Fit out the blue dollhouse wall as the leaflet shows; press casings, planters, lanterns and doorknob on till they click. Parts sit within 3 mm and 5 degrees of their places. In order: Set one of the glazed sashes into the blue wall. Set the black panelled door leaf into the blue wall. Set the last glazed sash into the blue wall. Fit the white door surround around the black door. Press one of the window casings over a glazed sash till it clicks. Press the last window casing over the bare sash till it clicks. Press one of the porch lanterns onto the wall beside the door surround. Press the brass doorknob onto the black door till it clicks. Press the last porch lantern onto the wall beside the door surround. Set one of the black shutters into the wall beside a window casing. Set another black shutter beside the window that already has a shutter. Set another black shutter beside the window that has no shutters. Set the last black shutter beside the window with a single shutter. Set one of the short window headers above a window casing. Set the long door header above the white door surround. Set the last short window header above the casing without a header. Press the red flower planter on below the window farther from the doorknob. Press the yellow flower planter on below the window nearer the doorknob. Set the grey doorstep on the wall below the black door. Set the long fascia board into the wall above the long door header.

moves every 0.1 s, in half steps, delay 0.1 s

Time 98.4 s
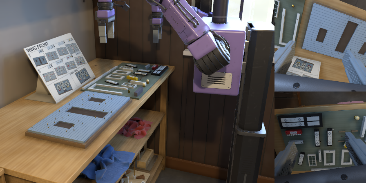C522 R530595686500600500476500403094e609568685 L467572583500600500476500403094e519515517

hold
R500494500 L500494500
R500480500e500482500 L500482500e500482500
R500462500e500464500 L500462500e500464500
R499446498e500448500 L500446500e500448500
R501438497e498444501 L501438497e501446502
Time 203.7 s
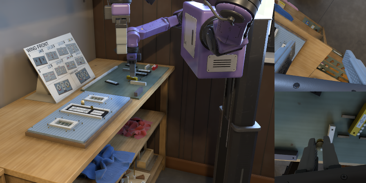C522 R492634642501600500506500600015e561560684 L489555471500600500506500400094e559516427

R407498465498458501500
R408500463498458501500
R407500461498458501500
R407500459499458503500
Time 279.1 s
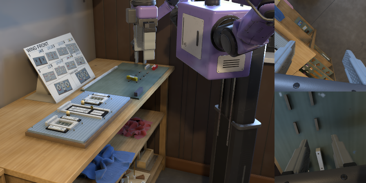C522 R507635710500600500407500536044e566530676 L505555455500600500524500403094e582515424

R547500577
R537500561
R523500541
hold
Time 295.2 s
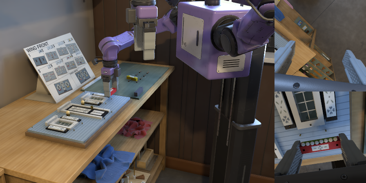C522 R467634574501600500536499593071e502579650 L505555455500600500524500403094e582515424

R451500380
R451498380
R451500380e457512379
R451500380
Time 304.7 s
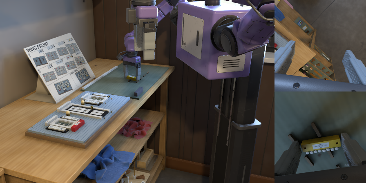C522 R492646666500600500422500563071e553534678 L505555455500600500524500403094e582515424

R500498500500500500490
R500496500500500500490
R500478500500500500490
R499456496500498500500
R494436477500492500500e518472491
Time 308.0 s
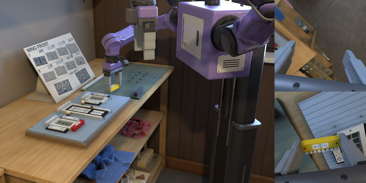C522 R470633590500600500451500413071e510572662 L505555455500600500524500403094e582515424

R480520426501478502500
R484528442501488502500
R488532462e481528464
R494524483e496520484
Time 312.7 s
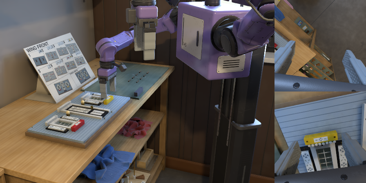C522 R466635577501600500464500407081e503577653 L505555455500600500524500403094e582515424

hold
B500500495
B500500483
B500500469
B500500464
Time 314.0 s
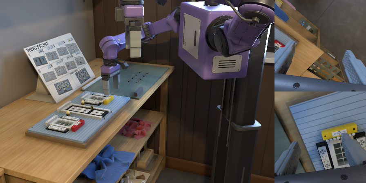C522 R469635587501600500456500410081e512577659 L497555462500600500515500401094e571516425

hold
hold
R513500508500510500463
R526500518500522500500
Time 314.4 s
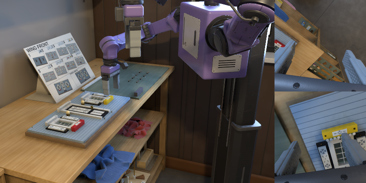C522 R469635587501600500456500410081e512577660 L497555462500600500515500401094e571516425

R533500522500532500500
R531498521500538500500
R528498518500542500500
R527498516500544500500
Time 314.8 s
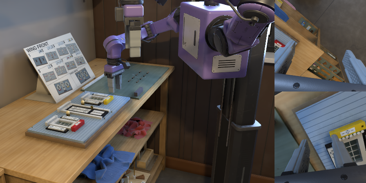C522 R474635590500600499439500421044e516576664 L498555462500600500515500401094e571516425

R528500518500544500500
R528500518500542500500e525502517
R526500518500542500500
R528500518501542497500
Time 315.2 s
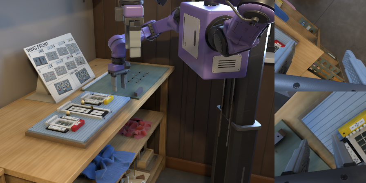C522 R479635593500600499420499440044e521576667 L497555462500600500515500401094e571516425

R526500518501542497500
R527498516500542500500
R525500517500544500500
R528500518500544500500
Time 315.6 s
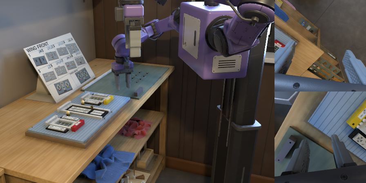C522 R483635596500600500409500459044e524575669 L497555462500600500515500401094e571516425

R528500518500542500500
R528498518500542500500
R527498516500542500500
R525498517500542500500
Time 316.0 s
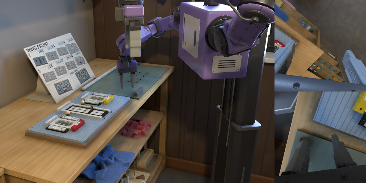C522 R488634599500600500401500488044e529571673 L497555462500600500515500401094e571516425

R528500518500542500500
R528500518500542500500
R528500518501544497500
R526498518499542498500e517464513
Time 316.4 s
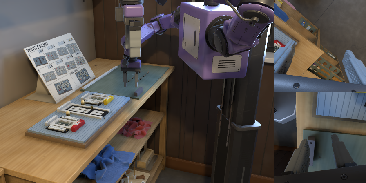C522 R493634602500600500401500511044e532568676 L497555462500600500515500401094e571516425

R528500520499536498500
R528498520500528500500
R524500513
hold
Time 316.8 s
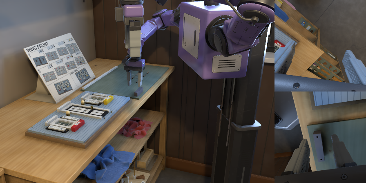C522 R498634606500600500406500535044e537561679 L497555462500600500515500401094e571515425

R503500503500502500500
R498500501
hold
R500502500500500500490
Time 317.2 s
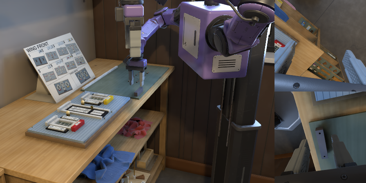C522 R499634606500600500407500537044e537560679 L497555462500600500515500401094e571515425

R500518500
R501536502
R500550500
R503550501
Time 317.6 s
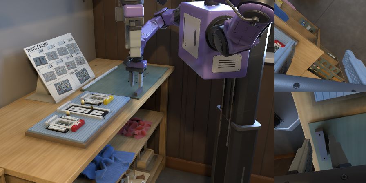C522 R499638606500600500407500537034e536562678 L498555462500600500515500401094e571515425

R500542500
R500532500
R500518500501500502500
hold
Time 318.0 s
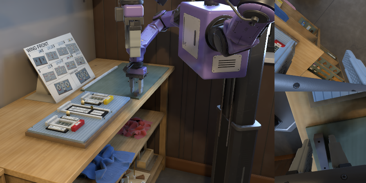C522 R499645606500600500407500537034e536565678 L497555462500600500515500401094e571515425

hold
hold
R500500500500500500466
hold
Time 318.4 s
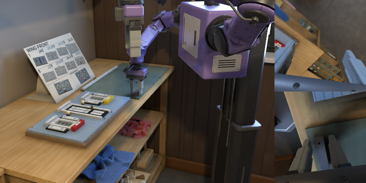C522 R499646606500600500407500537029e536565677 L497555462500600500515500401094e571515425

hold
hold
R500488500
R500468500
R496448489
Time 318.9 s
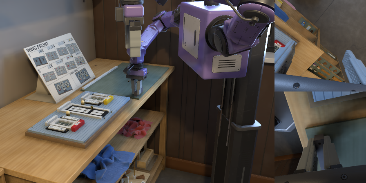C522 R499645606500600500407500537017e536565677 L497555462500600500515500401094e571515425

R487434469
R474440439e454546472
R461456414e428576447
R454476395e409588424
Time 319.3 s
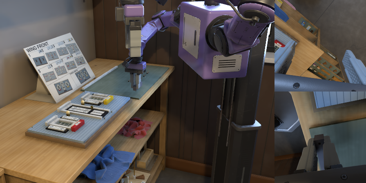C522 R497635602499600500407500537017e533566676 L498555462500600500515500401094e571515425

R451488386e404580409
R449496382
R449500382
R450500384
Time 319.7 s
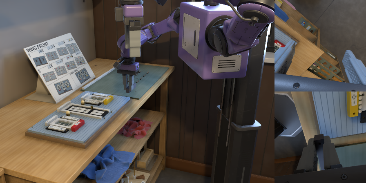C522 R487632580500600500407500537017e512582657 L497555462500600500515500401094e571515425

R450500384
R450500384e439520388
R450500384e449514387
R451500386e457510386
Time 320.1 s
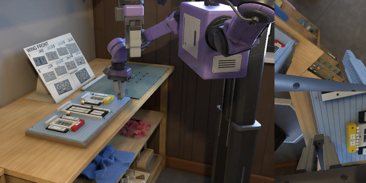C522 R480632562500600501407500537017e503585642 L497555462500600500515500401094e571516425

R452502390
R455508399
R462516412498500501500
R470524434
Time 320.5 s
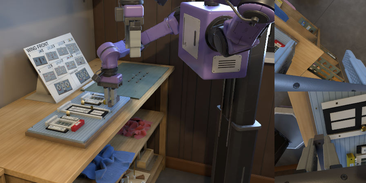C522 R470633541501600501407500537017e495585618 L497555462500600500515500401094e571516425

R480532456
R488528479
R495520493
hold
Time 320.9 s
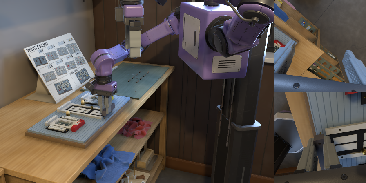C522 R467638533501600501407500537017e495587612 L497555462500600500515500401094e571516425

hold
hold
hold
R499502498
R497504499
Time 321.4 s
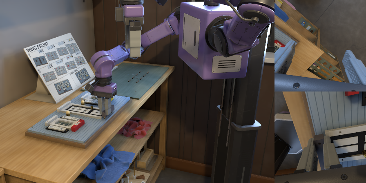C522 R467638533500600500407500537017e495587612 L497555462500600500515500401094e571516425

R497508499
R498508501
R500510500
R500510500
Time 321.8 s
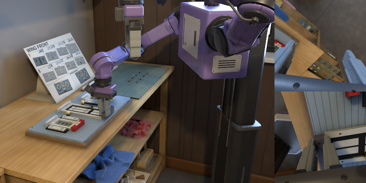C522 R466640533500600500407500537017e495587611 L497555462500600500515500401094e571516425

R500510500
R500508500
R500506500
hold
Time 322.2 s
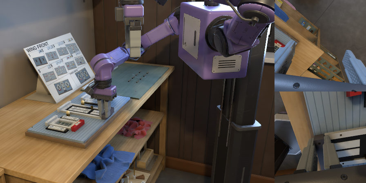C522 R466641533500600500407500537017e496588611 L497555462500600500515500401094e571516425

hold
hold
R500500500498498501527
hold
hold
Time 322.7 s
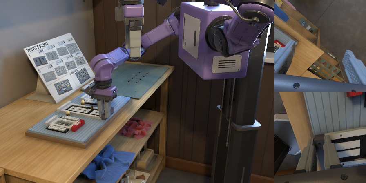C522 R466641533500600500407500536032e496588611 L497555462500600500515500401094e571516425

hold
R501490504
R501472508
R498462530e496488529
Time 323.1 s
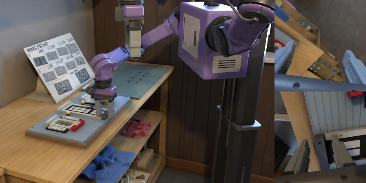C522 R466641533500600500407500536044e496588612 L497555462500600500515500401094e571516425

R496466565e500490559
R495480599e511496590
R496492620
R496498631
